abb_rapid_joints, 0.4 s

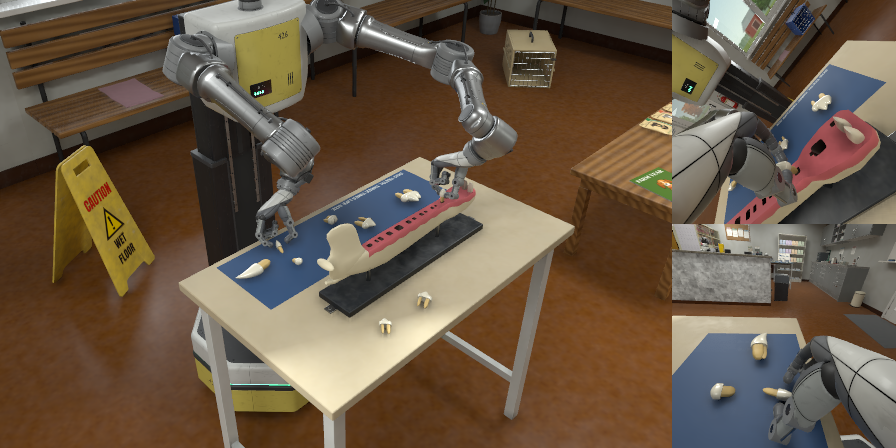R joints 78 14 -129 134 71 -97 -92, 327 -168 12, 47 -17 -86, -35 -94 -1, 19, tips 16 26 122, 18 74 124, 7 47 80, -11 44 71. L joints 69 40 -65 75 117 -103 -133, 609 168 147, -3 -26 -96, 100 2 -4, 1, tips 18 -38 122, 19 -63 124, 7 -48 67, -11 -47 60. Torso joints 804. Base. Camera 1480 -1031 1064, -60 56 -57, 69 72 -1
T_ROB_R: MoveAbsJ [77.7,13.7,-128.6,133.7,71.1,-97.3,-91.6], vmax, fine, tool0;
T_ROB_R: g_MoveTo 18.6;
T_ROB_R: Set_thumb [15.6,26.0,122.2];
T_ROB_R: Set_index [17.8,74.2,123.7];
T_ROB_R: Set_middle [6.9,47.4,80.1];
T_ROB_R: Set_ring [-10.8,43.5,71.1];
T_ROB_L: MoveAbsJ [68.7,40.4,-64.9,75.4,117.0,-103.5,-133.1], vmax, fine, tool0;
T_ROB_L: g_MoveTo 1.5;
T_ROB_L: Set_thumb [17.6,-38.2,122.1];
T_ROB_L: Set_index [18.7,-63.4,123.6];
T_ROB_L: Set_middle [7.3,-48.4,67.3];
T_ROB_L: Set_ring [-10.7,-46.9,60.1];
Set_torso [804.2];
Set_base [0.0,0.0,0.0];

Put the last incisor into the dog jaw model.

T_ROB_R: MoveAbsJ [77.1,13.7,-129.6,132.0,69.7,-96.6,-92.8], vmax, fine, tool0;
T_ROB_R: g_MoveTo 7.8;
T_ROB_R: Set_thumb [16.9,32.4,122.2];
T_ROB_R: Set_index [18.4,66.1,123.6];
T_ROB_R: Set_middle [6.9,47.4,80.2];
T_ROB_R: Set_ring [-10.8,43.9,70.8];
T_ROB_L: MoveAbsJ [67.8,39.3,-65.5,73.8,115.9,-102.9,-134.6], vmax, fine, tool0;
T_ROB_L: g_MoveTo 0.3;
T_ROB_L: Set_thumb [17.7,-45.1,119.8];
T_ROB_L: Set_index [19.8,-56.4,120.7];
